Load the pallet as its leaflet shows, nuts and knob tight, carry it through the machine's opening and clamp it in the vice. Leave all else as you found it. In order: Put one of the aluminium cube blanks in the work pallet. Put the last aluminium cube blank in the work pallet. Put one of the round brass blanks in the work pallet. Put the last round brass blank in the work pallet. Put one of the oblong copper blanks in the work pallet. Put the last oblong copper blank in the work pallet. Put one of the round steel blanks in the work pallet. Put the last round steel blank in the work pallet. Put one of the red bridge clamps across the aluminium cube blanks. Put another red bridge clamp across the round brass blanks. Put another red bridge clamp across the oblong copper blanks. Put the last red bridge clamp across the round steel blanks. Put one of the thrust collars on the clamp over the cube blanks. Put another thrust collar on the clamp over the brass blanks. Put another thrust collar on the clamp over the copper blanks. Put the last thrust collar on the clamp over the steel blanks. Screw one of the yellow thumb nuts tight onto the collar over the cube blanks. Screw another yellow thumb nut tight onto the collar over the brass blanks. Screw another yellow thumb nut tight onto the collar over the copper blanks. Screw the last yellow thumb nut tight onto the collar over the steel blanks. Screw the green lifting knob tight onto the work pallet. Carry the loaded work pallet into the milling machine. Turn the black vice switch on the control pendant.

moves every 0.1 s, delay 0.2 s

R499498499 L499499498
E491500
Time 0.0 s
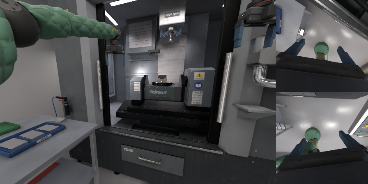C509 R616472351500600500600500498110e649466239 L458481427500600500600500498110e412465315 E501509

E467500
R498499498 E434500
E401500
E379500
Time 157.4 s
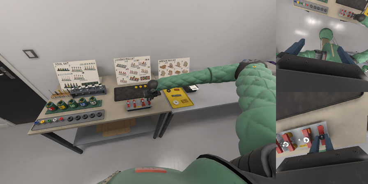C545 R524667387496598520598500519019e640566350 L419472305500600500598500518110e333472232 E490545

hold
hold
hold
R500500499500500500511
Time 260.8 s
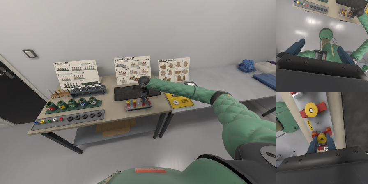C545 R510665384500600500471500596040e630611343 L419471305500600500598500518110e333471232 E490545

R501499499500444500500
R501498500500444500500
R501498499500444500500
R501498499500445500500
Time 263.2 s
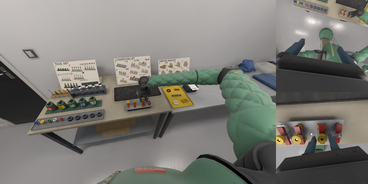C545 R511666384500600500589500545040e629578355 L419471305500600500598500518110e333471232 E490545

R500498499500490500500
R500499499500532500500
R501499499500552500500e498511499
R501499499500556500500
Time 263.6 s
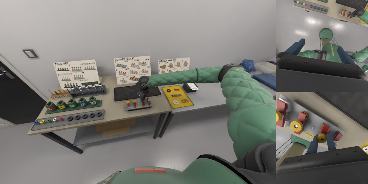C545 R511665384500600500574500567028e629576356 L419471305500600500598500518110e333471232 E490545

R500499499500555500500
R500499499500556500500
R500499499500556500500e497511499
R500499499500555500500
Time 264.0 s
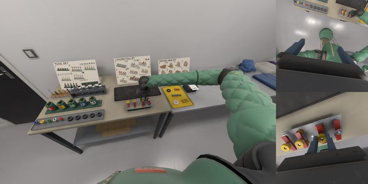C545 R511665384500600500600500501028e630579355 L420471305500600500598500518110e333471232 E490545

R500499499500555500500
R500499499500555500500
R500499499500555500500
R500499499500555500500e496511499
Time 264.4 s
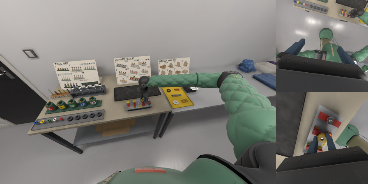C545 R511665384500600500568500427028e630584353 L419471305500600500598500518110e333471232 E490545

R500499499500556500500
R500499499500554500500
R500499499499555500500
R500499499499555500500
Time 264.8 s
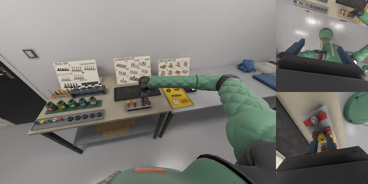C545 R511666384500600500481500402028e631590351 L419471305500600500598500518110e333471232 E490545

R500499499500555500500e497514497
R500499499500555500500
R500499499500556500500
R500499499500556500500e496514497
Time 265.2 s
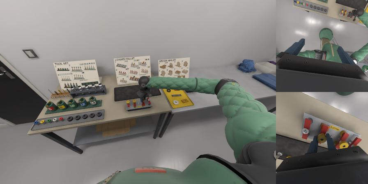C545 R511666384500600500416500446028e631596349 L419471305500600500598500518110e333471232 E490545

R500499499500556500500
R500499499500556500500
R500499499500555500500
R500499499500554500500
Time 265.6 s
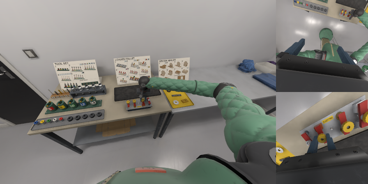C545 R511665384500600500402500518028e631600347 L419471305500600500598500518110e333471232 E490545

R500499499500556500500e495515496
R500499499500555500500
R500499499500555500500
R501499499500552500500
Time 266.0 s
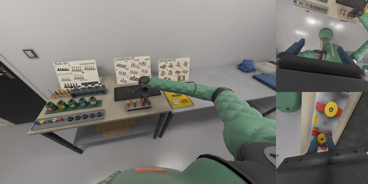C545 R511666384500600500455500589028e630608344 L419471305500600500598500518110e333471232 E490545

R501499499500531500500
R501499499500511500500
hold
hold
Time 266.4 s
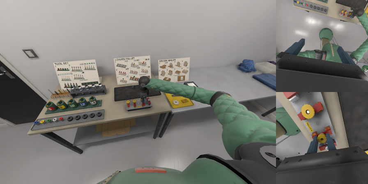C545 R511666384500600500503500600028e629613341 L419471305500600500598500518110e333471232 E490545

R500499499500477500512e498491506
R500499499500454500500
R501499499500445500500
R501499499500445500500
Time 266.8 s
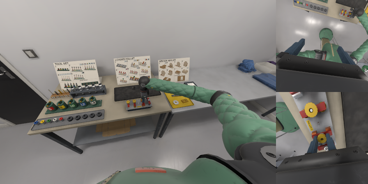C545 R511666385500600500480500598028e629612342 L419471305500600500598500518110e333472232 E490545

R501498499500444500500
R501498499500445500500e498483510
R501499499500445500500
R501498499500445501500
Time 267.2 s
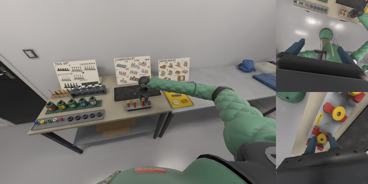C545 R511666384500600500409501542040e631603346 L419471305500600500598500518110e333472232 E490545

R501498499500444501500
R501498499500445500500
R500499500500446500500e495486509
R500499499500445500500
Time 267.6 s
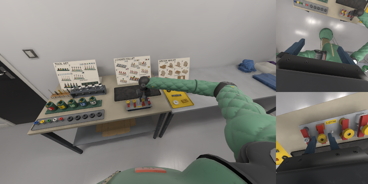C545 R511666384500600500404500471040e631599348 L419471305500600500598500518110e333471232 E490545

R501498499500444501500
R501498499500445500500
R501499499500445500500
R500498499500444500500e496487507
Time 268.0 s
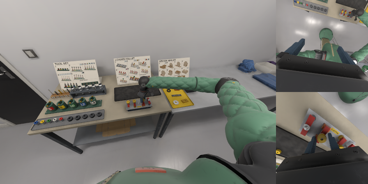C545 R511666384500600500465500406040e631592351 L419471305500600500598500518110e333471232 E490545

R501499499500446500500
R501498499500446500500
R501499499499445500500
R501498500499445500500e497488506
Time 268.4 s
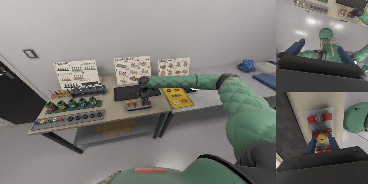C545 R511666384500600500547500412040e630586353 L419471305500600500598500518110e333472232 E490545

R501499499500445501500
R500498499500445501500
R501499499500445500500
R500498499500444500500e494487507
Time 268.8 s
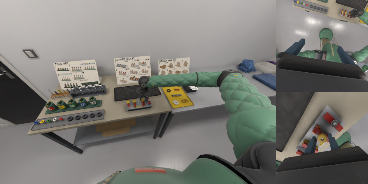C545 R511666384500600500596500473040e630581354 L419471305500600500598500518110e333471232 E490545

R501499499500444500500
R501498499500444500500
R501499499500446500500
R500499499500453500460
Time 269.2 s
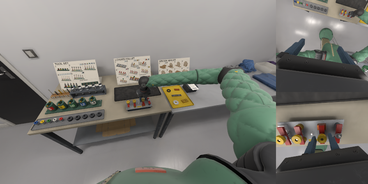C545 R511666384500600500584500554040e629576356 L419471305500600500598500518110e333471232 E490545

R500498499500491500500
R501499499500532500500e498506500
R502499499500552500500
R501500498500556500500
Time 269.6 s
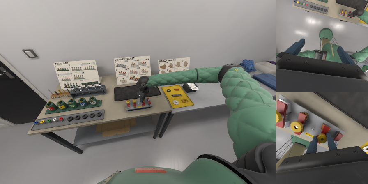C545 R511666384500600500567500574028e628575357 L419471305500600500598500518110e333471232 E490545

R501500498500557500500
R501500498500556500500e497512499
R501499498500557500500
R500499498500556500500
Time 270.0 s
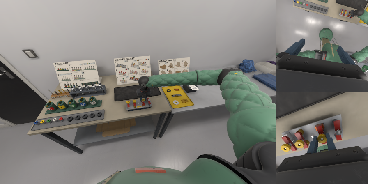C545 R511666384500600500600500501028e630579355 L419471305500600500598500518110e333472231 E490545

R500499498500556500500
R500499498500557500500
R500499498500557500500e497513498
R500499499500556500500
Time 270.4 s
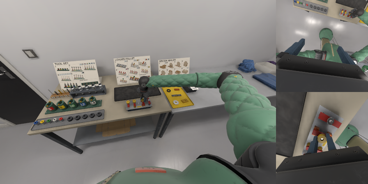C545 R511666384500600500560500420028e630585352 L420471305500600500598500518110e333471232 E490545

R500499499500555500500
R500499499500556500500e496514498
R499499499500556500500
R499500499500556500500
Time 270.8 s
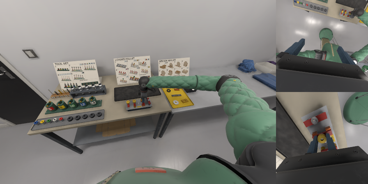C545 R511666384500600500481500402028e631590351 L419471305500600500598500518110e333471232 E490545

R499499500500557500500e497514497
R500499500500556500500
R500499500500556500500
R500499500500556500500
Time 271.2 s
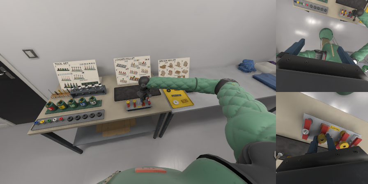C545 R511666384500600500415500447028e631596349 L419471305500600500598500518110e333471232 E490545

R500499500500557500500e496515496
R500499500500556500500
R500499500500557500500
R501499500500556500500e496515496
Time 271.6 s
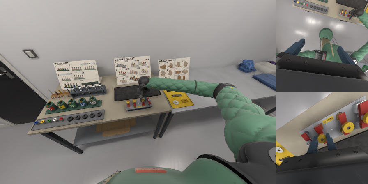C545 R511666384500600500404500527028e631602346 L419471305500600500598500518110e333472232 E490545

R501499500500556500500
R501499499500557500500
R501499499500555500500
R501499499500553500500
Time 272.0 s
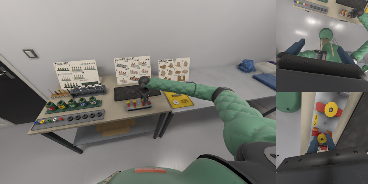C545 R511666384500600499446500584028e630607344 L419471305500600500598500518110e333471232 E490545

R501499499500533500500
R501499499500512500500
hold
hold
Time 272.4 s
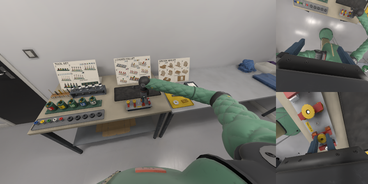C545 R511666384500600500502500600026e629613341 L419471305500600500598500518110e333471232 E490545

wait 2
R501499499500502500514
R501499499500498499500
R501499499500481500500e497492506
R500499499500462500500
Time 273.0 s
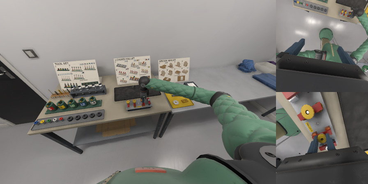C545 R511666384500600500503500600032e629613341 L419471305500600500598500518110e333471232 E490545

R501499500500453500500
R501499499500452500500
R501498499500452500500
R501498499500452501500e499485508
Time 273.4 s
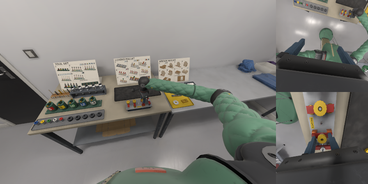C545 R511666385500600500449500586040e630608344 L419471305500600500598500518110e333472232 E490545

R501499499500452501500
R501498500500450500500
R500499499500451500500
R501498499500458500460
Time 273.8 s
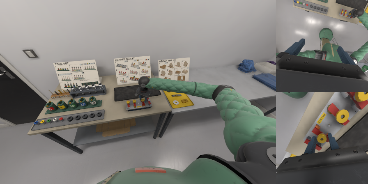C545 R511666384500600500408500539040e631603346 L419471305500600500598500518110e333472232 E490545

R501499499500492500500
R501498499500529500500e497507499
R501499499500546500500
R501498499500550500500
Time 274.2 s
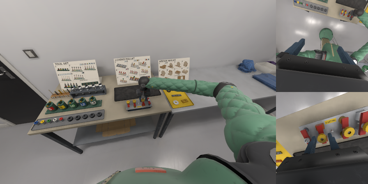C545 R511666384501600500400501492038e631600347 L419471305500600500598500518110e333472232 E490545

R501498499500551500500
R500499499501550500500e496513497
R500499499501550500500
R501499499500551500500
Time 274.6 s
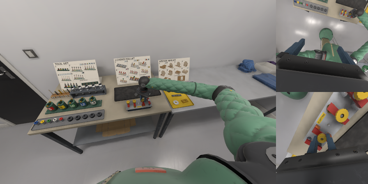C545 R511666384500600499424500565029e630606345 L419471305500600500598500518110e333472232 E490545

R501499499500550500500
R501499500500548500500
R501499499500531500500
hold
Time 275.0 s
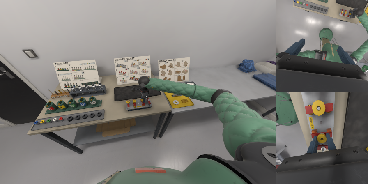C545 R511666384500600500486500599029e630612342 L419471305500600500598500518110e333471232 E490545

hold
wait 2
R500499499500501500512
hold
hold
